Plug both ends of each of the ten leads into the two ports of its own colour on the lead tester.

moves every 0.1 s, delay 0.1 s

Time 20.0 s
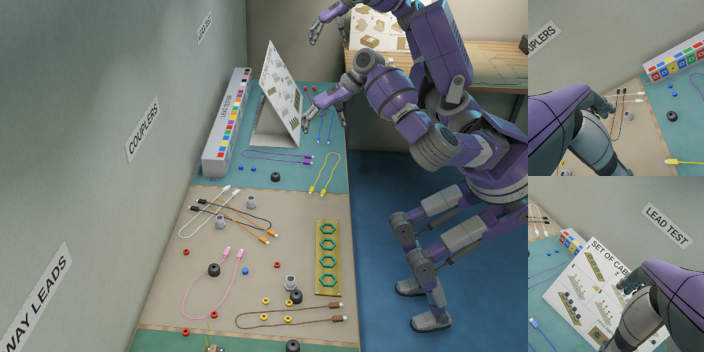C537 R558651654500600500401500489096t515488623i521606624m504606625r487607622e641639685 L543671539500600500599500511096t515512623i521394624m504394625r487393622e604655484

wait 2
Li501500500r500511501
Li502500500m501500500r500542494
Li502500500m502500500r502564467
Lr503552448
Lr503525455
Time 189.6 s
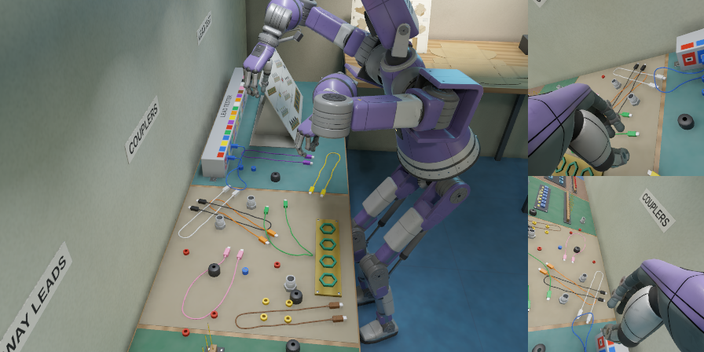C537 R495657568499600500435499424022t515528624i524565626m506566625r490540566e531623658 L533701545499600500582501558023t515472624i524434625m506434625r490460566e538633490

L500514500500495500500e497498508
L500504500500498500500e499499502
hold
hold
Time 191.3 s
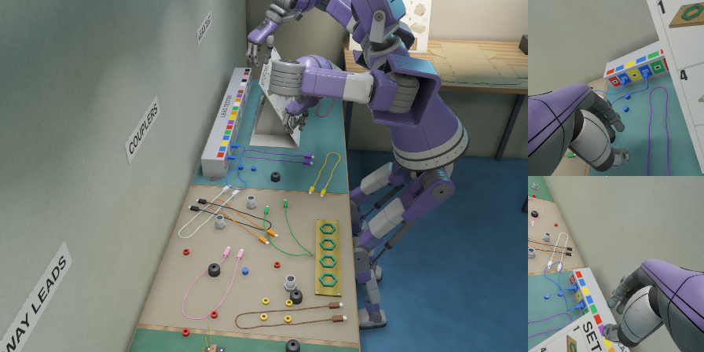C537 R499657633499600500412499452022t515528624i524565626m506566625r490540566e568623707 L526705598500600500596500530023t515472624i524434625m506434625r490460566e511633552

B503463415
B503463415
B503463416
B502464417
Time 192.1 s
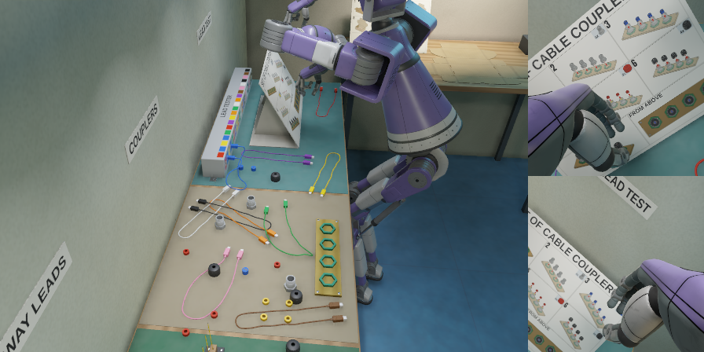C537 R538657709499600500400499498022t515528624i524565626m506566625r490540566e633623743 L547705665500600500598500483023t515472624i524434625m506434625r490460566e511633630

B502476443
B502479451
B502482460
B502486468
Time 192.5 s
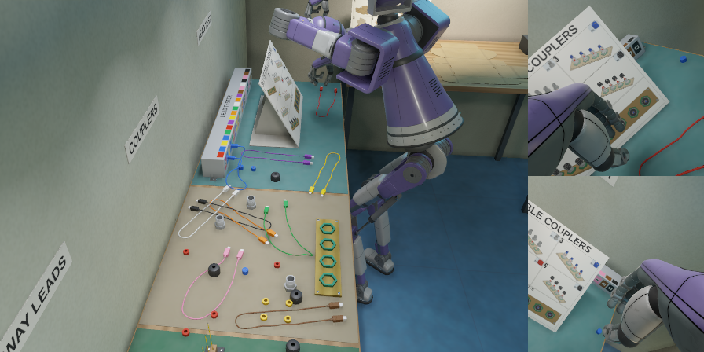C537 R558657729499600500401499513022t515528624i524565626m506566625r490540566e655623747 L560705684500600500595500467023t515472624i524434625m506434625r490460566e519633654

B501490477
B501495488
hold
hold
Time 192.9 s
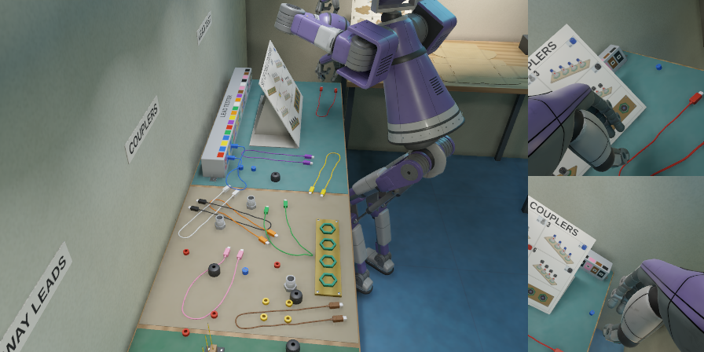C537 R567657735499600500402499519022t515528624i524565626m506566625r490540566e662623748 L566705691500600500592500462023t515472624i524434625m506434625r490460566e522633660

hold
hold
hold
L503503507500499500500
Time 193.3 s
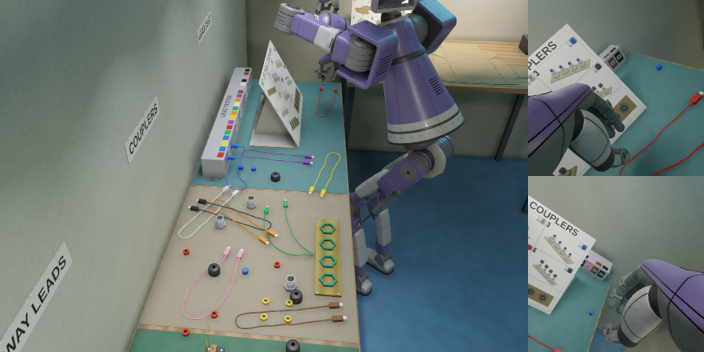C537 R566657735500600501402499519022t515528624i524565626m506566625r490540566e662623748 L565705690500600500593500462023t515472624i524434625m506434625r490460566e522633660

L507507516500497500500
L513513530500494500500
L518517541500492500500
L521519548500491500500e530532526
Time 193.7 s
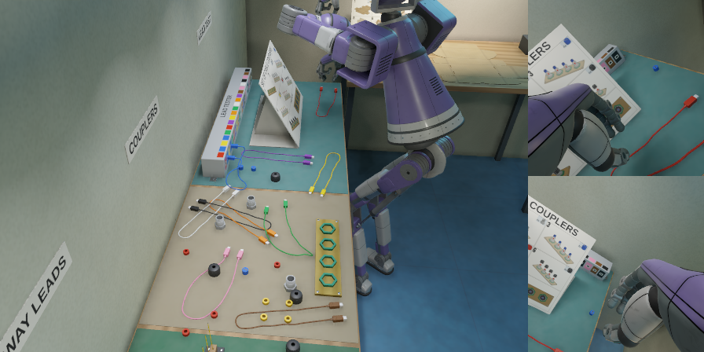C537 R566657735500600501402499519022t515528624i524565626m506566625r490540566e662623748 L569708699500600500595500468023t515472624i524434625m506434625r490460566e529638668

L521519550501491500500e531544522
L521521551501491500500e535552519
L520522549501491500500e539549516
L517524541501493500500e538543511
